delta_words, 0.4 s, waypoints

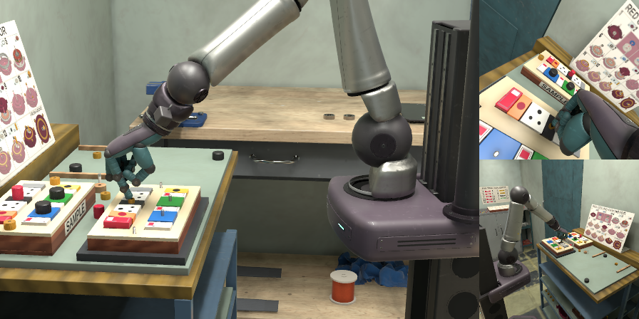R -207 468 1330, -1 100 0, -100 -1 8, 0, tips 21 45 80, 18 42 122, 6 44 74, -10 40 67, -22 39 60. Base. Camera 547, 0 29 96, 100 0 0

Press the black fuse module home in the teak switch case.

R right 3 down 17 away 3 tipright 1t500500500i498508503m500500501r500500500l500500500 B500500500
